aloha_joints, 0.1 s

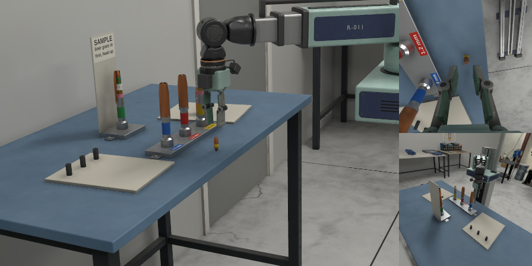R joints -36 91 40 40 0 -91 -43, 489 319 925, 0 1 -100, -98 19 0, 26. Torso joints 651. Camera -205 1782 1388, 43 -85 -29, -90 -44 -5
[-0.624, 1.592, 0.040, 0.040, 0.008, -1.585, -0.753, 0.27, 0.651]

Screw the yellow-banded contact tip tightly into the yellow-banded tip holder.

[-0.631, 1.572, 0.041, 0.041, 0.001, -1.574, -0.780, 0.27, 0.651]
